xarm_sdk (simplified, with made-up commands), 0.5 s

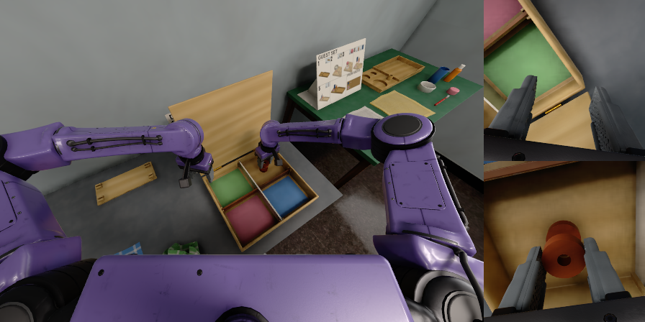R 522 -107 65, 0 0 -100, -52 85 0, 40. L 381 140 202, 0 0 -100, 23 97 0, 56. Base. Head 0 57. Camera 120 0 709, 54 0 -84, 0 -100 0
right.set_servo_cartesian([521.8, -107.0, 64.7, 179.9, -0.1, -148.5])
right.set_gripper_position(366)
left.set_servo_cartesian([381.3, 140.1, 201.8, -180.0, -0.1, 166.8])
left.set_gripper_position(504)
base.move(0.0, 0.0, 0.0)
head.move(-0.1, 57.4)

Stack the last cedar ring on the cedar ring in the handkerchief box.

right.set_servo_cartesian([521.6, -107.8, 50.7, 179.9, -0.1, -148.5])
right.set_gripper_position(277)
left.set_servo_cartesian([381.3, 139.9, 201.6, -180.0, -0.1, 166.8])
head.move(-0.1, 57.3)
